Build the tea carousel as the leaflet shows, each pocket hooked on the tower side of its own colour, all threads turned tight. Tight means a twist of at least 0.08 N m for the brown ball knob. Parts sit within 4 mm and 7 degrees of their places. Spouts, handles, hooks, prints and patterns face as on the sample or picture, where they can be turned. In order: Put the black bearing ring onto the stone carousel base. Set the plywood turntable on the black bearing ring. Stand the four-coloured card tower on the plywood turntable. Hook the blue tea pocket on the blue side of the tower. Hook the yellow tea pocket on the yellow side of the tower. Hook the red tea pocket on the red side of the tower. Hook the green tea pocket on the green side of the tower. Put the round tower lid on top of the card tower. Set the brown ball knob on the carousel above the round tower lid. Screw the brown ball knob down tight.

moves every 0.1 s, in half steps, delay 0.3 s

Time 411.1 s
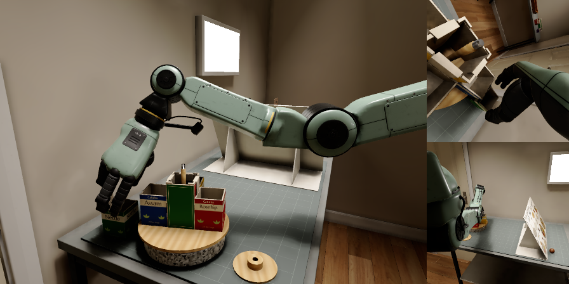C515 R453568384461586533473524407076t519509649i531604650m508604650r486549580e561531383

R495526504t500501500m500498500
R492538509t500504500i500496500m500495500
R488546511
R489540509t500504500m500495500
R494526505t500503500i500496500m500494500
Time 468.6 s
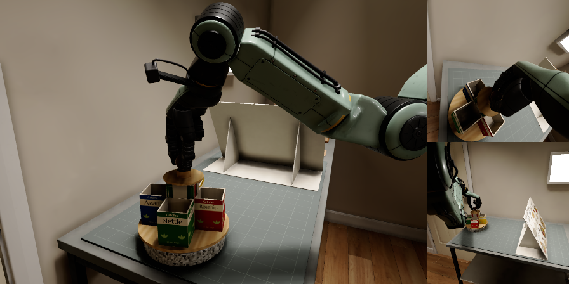C515 R487546380499600499467500594023t518534649i531576651m509577650r486552567e581525362

R500500500499502497500m500501500
Rt500499500m500501500
Rt500499500i500501500m500501500
Rt500498500i500502500m500502500
Rt500494500i499507500m500506500r500499503
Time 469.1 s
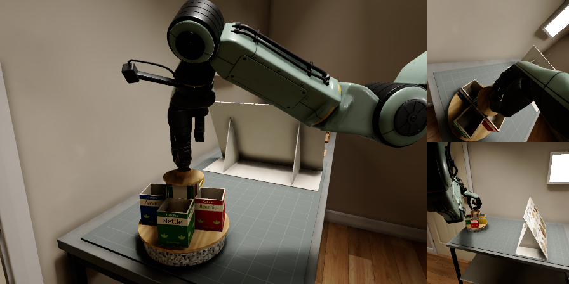C515 R487546380500600500485500599026t518532649i531577651m509578650r486552567e576519360

Rt501494500i499508499m500507500r500497507
Rt501497500i500506499m500505500r500497508
Ri500502499r500498508
Rr500500506
R500498500500486500500r500500504
R500498500500468500500
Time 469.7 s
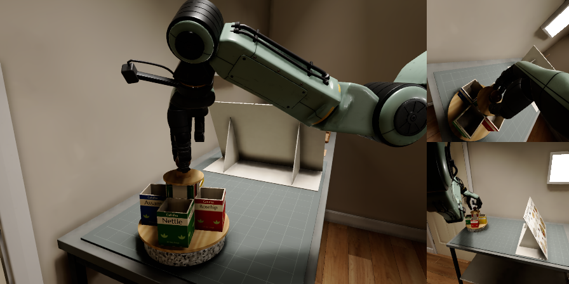C515 R487546379500600500485500599039t519527649i531585650m509585650r486549573e576519359

R503500499500448500500
R502500501500428500500
R502500501500418500500
R502500501499418502500
R502500501499418502500
